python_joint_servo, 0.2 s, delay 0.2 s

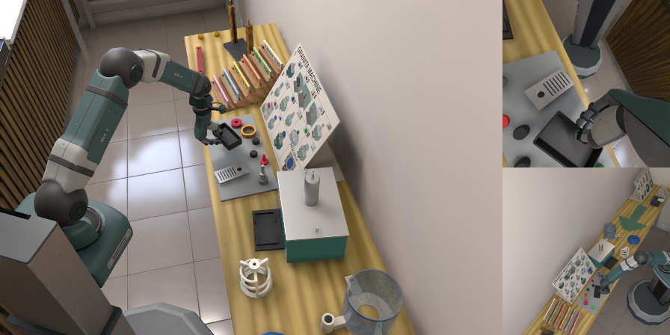R joints 11 51 86 43 -152, 623 -139 889, 46 -38 -80, -62 50 -60, 5, tips 15 35 125, 24 55 126, 6 55 125. Torso joints 692. Base. Camera -386 -654 1954, 63 25 -74, 31 -95 -6
arm.servo_j([0.191, 0.897, 1.494, 0.756, -2.654])
arm.gripper.move(0.005)
arm.move_thumb(0.015, 0.035, 0.125)
arm.move_index(0.024, 0.055, 0.126)
arm.move_middle(0.006, 0.055, 0.125)
torso.move(0.692)
base.move(0.000, 0.000, 0.000)

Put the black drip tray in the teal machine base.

arm.servo_j([0.296, 0.700, 1.854, 0.614, -2.682])
arm.gripper.move(0.003)
arm.move_thumb(0.016, 0.036, 0.124)
arm.move_index(0.024, 0.053, 0.125)
